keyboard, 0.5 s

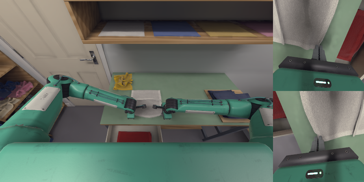R 210 691 301, -1 99 15, -3 -15 99, 4. L -36 687 302, 1 99 16, -2 16 -99, 3. Base. Head 0 52. Camera 1526, 0 79 61, 100 0 0

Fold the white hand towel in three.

R> r64 w25 k3 e1 z2 L> d1 r65 w26 k3 q1 x3
